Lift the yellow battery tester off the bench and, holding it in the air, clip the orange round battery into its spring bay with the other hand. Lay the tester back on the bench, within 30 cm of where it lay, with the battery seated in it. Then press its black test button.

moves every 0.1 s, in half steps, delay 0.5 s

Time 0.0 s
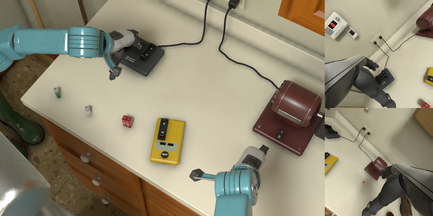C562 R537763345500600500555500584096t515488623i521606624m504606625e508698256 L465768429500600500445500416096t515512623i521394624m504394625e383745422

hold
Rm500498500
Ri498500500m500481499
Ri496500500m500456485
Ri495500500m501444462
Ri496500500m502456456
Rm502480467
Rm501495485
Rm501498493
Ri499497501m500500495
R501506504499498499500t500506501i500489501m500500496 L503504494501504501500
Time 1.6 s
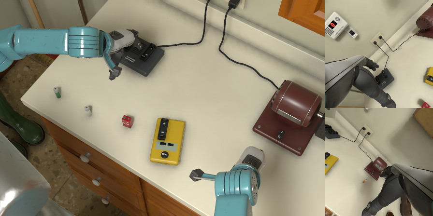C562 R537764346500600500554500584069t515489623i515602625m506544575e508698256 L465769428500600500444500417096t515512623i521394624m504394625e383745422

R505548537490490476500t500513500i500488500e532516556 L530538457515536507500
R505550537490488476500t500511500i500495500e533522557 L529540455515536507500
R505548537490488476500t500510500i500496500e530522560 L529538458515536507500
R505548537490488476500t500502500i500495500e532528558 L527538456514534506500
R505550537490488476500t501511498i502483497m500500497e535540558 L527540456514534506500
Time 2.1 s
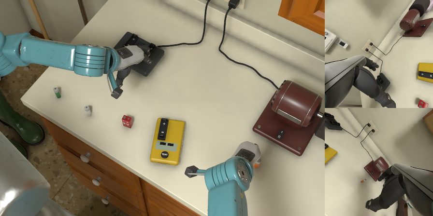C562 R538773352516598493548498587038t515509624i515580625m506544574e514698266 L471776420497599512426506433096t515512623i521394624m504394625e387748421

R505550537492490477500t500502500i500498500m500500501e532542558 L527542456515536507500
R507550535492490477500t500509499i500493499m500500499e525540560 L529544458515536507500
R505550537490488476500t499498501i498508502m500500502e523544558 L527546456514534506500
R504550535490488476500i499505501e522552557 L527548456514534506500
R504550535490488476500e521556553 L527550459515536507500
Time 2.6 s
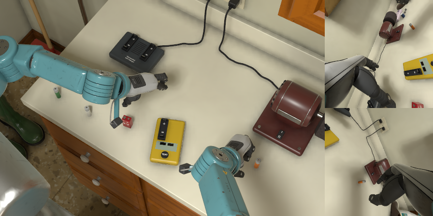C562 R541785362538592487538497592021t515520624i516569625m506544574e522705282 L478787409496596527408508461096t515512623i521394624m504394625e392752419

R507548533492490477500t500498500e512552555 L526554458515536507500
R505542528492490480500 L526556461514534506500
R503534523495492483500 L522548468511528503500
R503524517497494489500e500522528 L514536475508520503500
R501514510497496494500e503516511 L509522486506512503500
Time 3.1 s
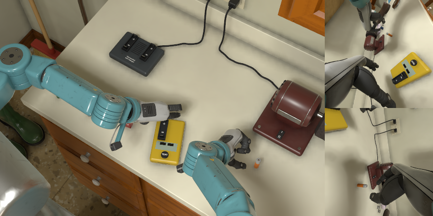C562 R543798371558580484529499596019t515523624i515570626m506544574e528718298 L486799398501591541400504494096t515512623i521394624m504394625e398756415

hold
L500502497
hold
L500500500
R503504500t500504500i500496500 L500504503
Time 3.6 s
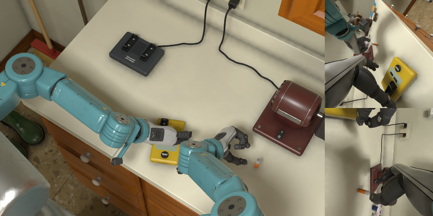C562 R544806377569571484523500597020t515522624i515571626m506544574e528725308 L491810391508587549401500516096t515512623i521394624m504394625e403760411

R514514497i500494499m500500499 L501516510t500494501i500504501m500502500
R524524493t501513497i501486496m500500497 L503530520t500498501i500502501
R531532492t500502499i500496499m500500499 L504540524500500497500t500491502i500506502m500505500
R533534490t500499501i500502501m500500501 L504540524t500502500i500499500m500501500
R531530492501500499500 L504538521
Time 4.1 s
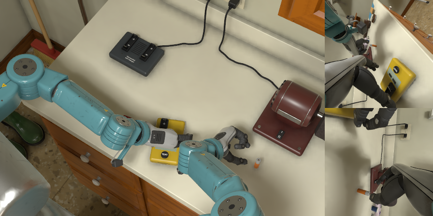C562 R544806377569571484523500597019t515523624i515571626m506544574e528725308 L491810391508587549401499517096t515512623i521394624m504394625e403761411

R526526495t500497501 L503532517
R516516496 L501518510
hold
L499500501
hold
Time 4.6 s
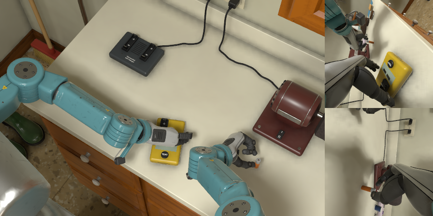C562 R552813375569571484523500597013t515527624i515566625m506544574e530730307 L492819396509587549401501516096t515508624i521397625m504397625e401766412

Ri500499500
Rt500505500i500495500
hold
Ri500494500
Rt500504500i500494500
Rt500504500i500494500
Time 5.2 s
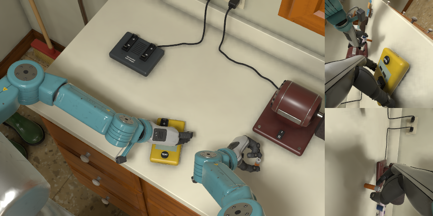C562 R554816374569571484523500597014t515526624i516567626m506544574e531731306 L492822398509587549401501516096t515510624i521396625m504396625e401767412

Rt500504500i501494500 Li500501500
Rt500501500i500497499
Rt500506498i501492497m500500499
Rt501511496i502488495m500500497 Li500499500
Rt502515495i503486495
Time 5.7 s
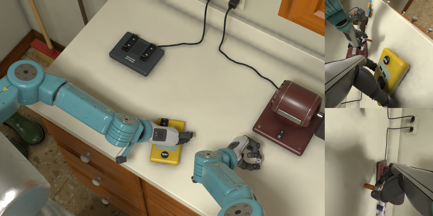C562 R554815374569571484523500597004t515532624i516559626m506544574e531731306 L492822398509587549401501516096t515510624i521396625m504396625e400767412

Rm500500497
Ri502486495m500500497
Rm500500497
Rt502514496m500500497
hold
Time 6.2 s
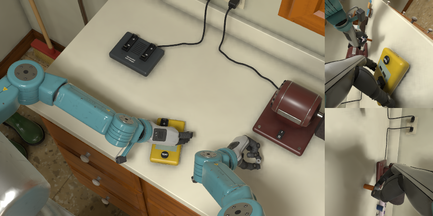C562 R554815374569571484523500597002t515533624i516556625m506544572e531731306 L492822398509587549401501516096t515510624i521396625m504396625e400767412

R500496500m500500497 Lt500495501i500503501m500503500
R500486500 Lt500493501i500505501m500505500
R500474500 Li500501500m500505500
R499458501501500501500m500500497 Lt500496500i500498500m500505500
R496446501501500504500 Lt499501500m500505500
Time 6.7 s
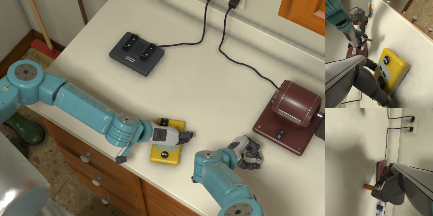C562 R554815374569571484523500597002t515533624i516556625m506544568e531731306 L492822398509587549401501516096t515510624i521396625m504396625e400767412

R490436504501498510500 Lm500505500
R486432508503496514500m500501498 Lm500505500
R481438513505496520500 Lm500505500
R477450514504496524500 Lt500492501i500504501m500502500
R477458514505496526500 Lt501477502i500513503m500506500
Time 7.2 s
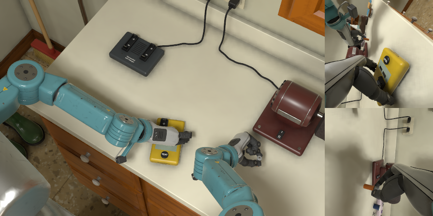C562 R553807375568571485523499597002t515533624i516556626m507544564e530726303 L492822398509587549401501516089t516503625i521396625m504403625e400767412

R477464514507494524500 L500496500t501464500i499521503m500510499
R477470514507494524500 L500476500t501463499i499520503m500511499e501480504
R477474514505494526500 L500456500500504500500t501463499i499520503m500511499e500466508
R477474514505494526500 L501446499503518500500
R477474514507494524500 L499448496504530501500t502463499
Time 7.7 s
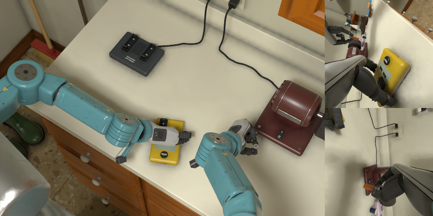C562 R548793378555583490519499598003t515533624i516556626m507545562e528718295 L492822398509587549401501516085t515504625i521400626m504407625e401767412

R476474515507494524500 L499456496506536500500i499518502
R477474514505494526500 L499466499504538501500
R477474514505494526500 L499474499504538501500
R477474514507494524500 L499476499504538501500
R477476514507494524500 L500480497504538501500
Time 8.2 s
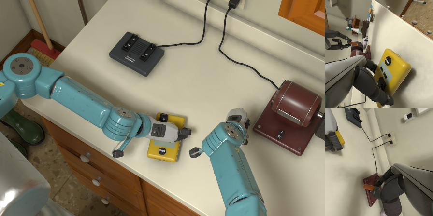C562 R541786382535594497514498599002t515533624i516556626m507545562e528715291 L492812397514586549404500528083t514503625i521403627m504408625e399760414

R477476514505494526500 L500480500504536501500
R477476514504496524500 L499482499504536501500e491472506
R477478514504496524500 L497482500504538501500e491474506
R477476514507494524500 L500482500504538501500e494486503
R479476512507494524500 L500484500504538501500e496498501
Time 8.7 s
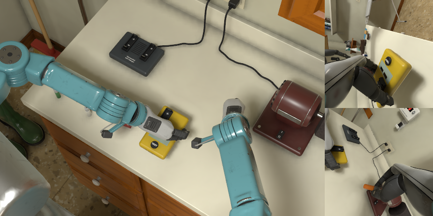C562 R534780386514599504509495599002t515533624i516556626m507545562e528716289 L493805397530584546419497559083t514504625i521402627m504409625e394753418

R477478514505494526500 L500484497506538500500e500508500
R474480514505494526500 L499486499506538500500e500514500
R473480515507494524500 L500486500504538501500e506516497
R472484514507494524500 L500486500504538501500t503462499i499517502
R464492515505494526500 L501484499506538500500
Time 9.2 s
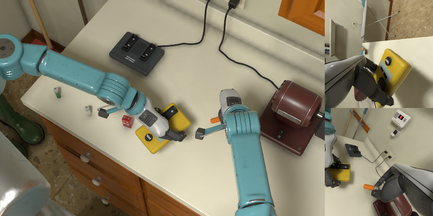C562 R527773390491599509506491599002t515533624i516556626m507545562e530720289 L493801396543582537443493582083t514504625i521402627m504409625e392748419

R456500518505496526500 L500484500506538500500
R449516519505496520500 L500486500504536501500
R446530514504496513500 L500488500504532501500
R450536509501498507500 L500490500504526501500
R459534507 L501492499503518500500
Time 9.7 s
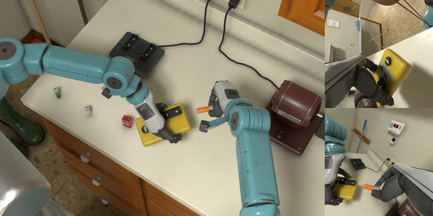C562 R520769393471595513503488599002t515533624i516556626m507545562e531724291 L493797396553581525471490595083t515504625i521402627m504409625e393752418

R472528505
R483518503
R492510500 L497498500501500501500
hold
hold
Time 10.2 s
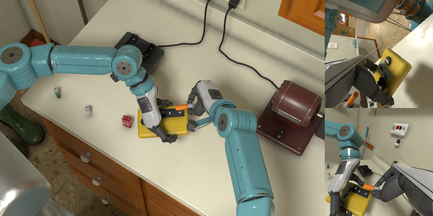C562 R506775397458590514502485599002t515533624i516556626m507545562e532727295 L494794395558581511501486599083t515504625i521402627m504409625e399754415

L500500500
Rt503515495i502487495
hold
R499500501501500499500
R494508506503504494500
R491514508504506490500 Lt501462499i500516502m500509500
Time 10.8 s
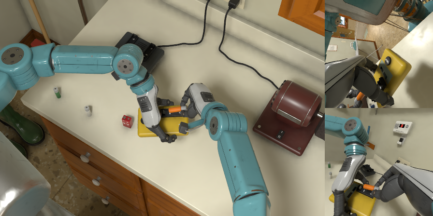C562 R503778398458590514502485599002t515533624i516556626m507545562e532727296 L493794395558581511502486599083t515504625i521402627m504409625e399754415

R491520506
R493522504
R494522503
R494516503
R493510501
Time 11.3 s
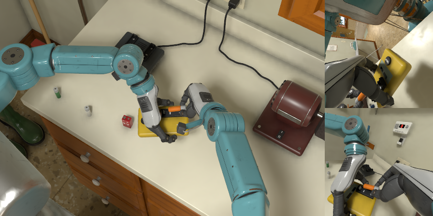C562 R502780399462591517503483599002t516533624i516557626m507545562e531725297 L494794395558581511502486599083t515504625i521402627m504409625e399754415

R493508501
R492506500
R492504500500500503500
R493502501501498507500
R499506501500498511500
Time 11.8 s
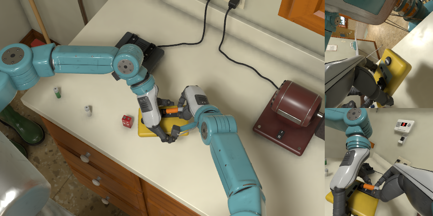C562 R501784400463591517504483598002t516533624i516557626m507545562e531725299 L494794395558581511502486599083t514504625i521402627m504409626e399754415

R501508501501498513500
R503508500500498514500
R503506500500498511500 Lt503462499i498515502
R503506500500498508500
hold
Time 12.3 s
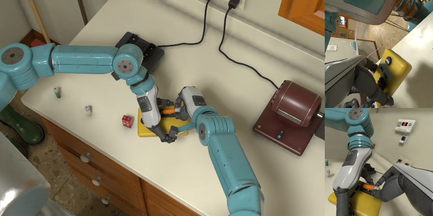C562 R499785400459590517504483598002t516533624i516557626m507545562e532728300 L493794395558581511501486599083t514504625i522402627m504409626e399754415

R500502500500500503500
hold
Lt500461498i500515502
Rt501513496
Rt501506498i501493498
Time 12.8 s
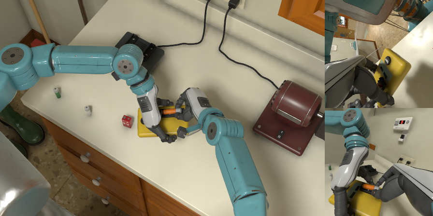C562 R500787400451586516504483599002t516534624i516557626m507545562e533735299 L494794395558581511501486599083t516504625i520402627m504409626e399754415

R497500500t500499500i500501500e497490503 Le500496500
Re497488503 Lt499462499
R497498500t500498500i500502500
R499494499t500498500i500502500e497490500
R500488497t500496500i499503500e499490496
R501482496t500494500i499507499m500500502e499488493
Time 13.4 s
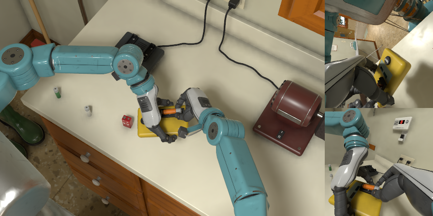C562 R500786400450585516504483599003t516533624i516558626m507545562e533734299 L494794395558581511502486599083t516503625i521402627m504409626e399754415

R503480492t500496500m500499507
R503486486t500499501i500504500m500499505
R502490479m500499507
R502496476t500501500m500500505
R502502479m500500505
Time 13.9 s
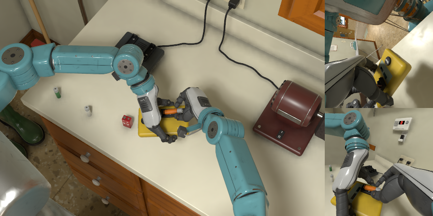C562 R500784400450585516504483599009t516529624i515562626m507545563e533732298 L494794395558581511501486599083t514503624i521402627m504409626e399753415

R502508487m500499503
R500512497m499500502 Lt503461499
R497514500
R496514501
R496516501m500500501
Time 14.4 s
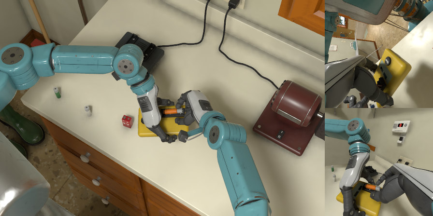C562 R500782395451585517504483598012t516528624i515566626m507544572e533731293 L494794395558581511502486599083t514503624i521402627m504409626e399753415

R496516501i499499499
R497514500 Lt498461498i499514502
hold
R500504497
R501494496
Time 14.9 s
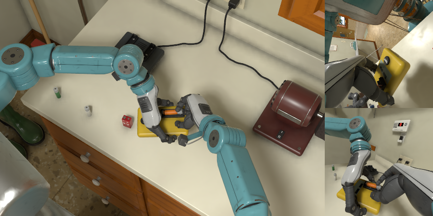C562 R500785394450585517504483598012t516528624i516566626m506544574e534732293 L493795395557581511502486599083t517503625i521402627m504409626e399753415

R507480493i500498500 Lt496462499m500510499
R517468492
R526464495
R530470496i500500501 Lt502461498i500515502
R524482496i500501500
